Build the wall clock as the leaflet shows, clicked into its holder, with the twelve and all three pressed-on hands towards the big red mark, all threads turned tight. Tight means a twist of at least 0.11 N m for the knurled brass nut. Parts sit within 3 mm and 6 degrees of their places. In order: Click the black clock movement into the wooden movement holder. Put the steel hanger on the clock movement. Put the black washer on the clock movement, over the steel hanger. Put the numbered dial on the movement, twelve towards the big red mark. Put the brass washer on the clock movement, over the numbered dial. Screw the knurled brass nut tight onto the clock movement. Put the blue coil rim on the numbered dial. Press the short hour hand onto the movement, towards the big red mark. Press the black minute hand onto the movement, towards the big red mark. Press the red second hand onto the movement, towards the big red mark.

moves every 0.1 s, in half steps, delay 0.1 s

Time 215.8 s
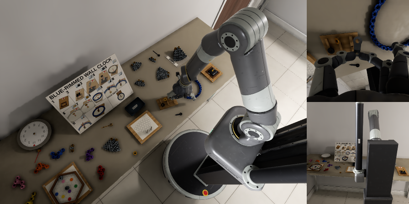C564 R556744384499600500600501509007t500482658i530601673m500512660r470602673e565581351

R566496569500576500500e512510528
R562500566500576500500e502516527
R559498564500574498500e496518524
R559498562500574498500e494522523
R557500560500574498500
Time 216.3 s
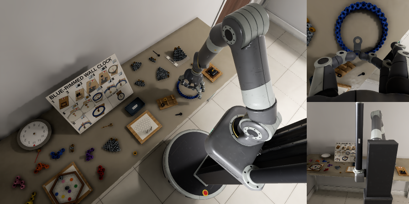C564 R573743402500600500580500440007t500482658i530601673m500512660r470600673e566586359

R557500560500574498500
R555498561502574500500
R557498560502574500500
R559498560502574498500
R557498562502574498500
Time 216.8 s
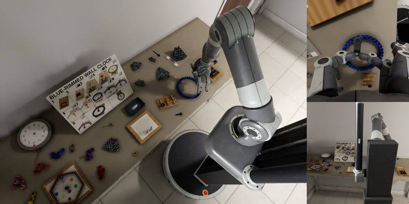C564 R589742419500600500520500402007t500482658i530601673m500512660r470600673e562595367

R559498564500574500500
R564498567500574500500e505548545
R566500569502574500500
R564498567502570500500
R559498562502560500500
